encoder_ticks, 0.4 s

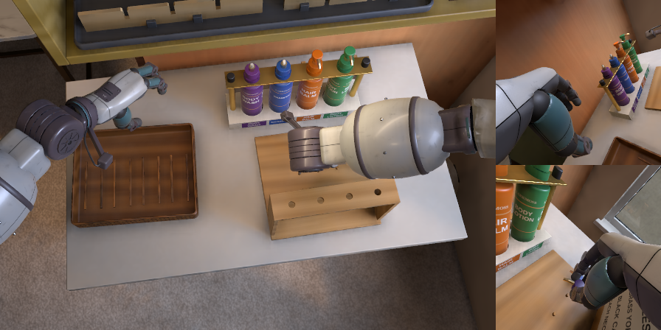R joints 124 33 -126 112 69 -93 155, 649 -195 94, 1 -3 -100, 29 -96 3, 13, tips 21 42 153, 31 74 155, 6 76 154. L joints 115 66 -98 108 90 -29 -1, 756 235 268, 23 -21 -95, -71 63 -32, 67, tips 22 -14 153, 30 -102 155, 6 -102 154. Torso joints 481. Base. Camera 263 77 1195, 33 -4 -94, -13 -99 0
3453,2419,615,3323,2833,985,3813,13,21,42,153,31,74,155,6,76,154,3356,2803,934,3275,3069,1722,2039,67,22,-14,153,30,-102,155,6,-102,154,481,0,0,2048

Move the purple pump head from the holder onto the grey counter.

3428,2462,639,3371,2696,1015,3660,0,26,78,137,29,49,144,7,64,148,3354,2802,932,3274,3069,1723,2038,67,22,-14,153,30,-102,154,6,-102,154,482,0,0,2048
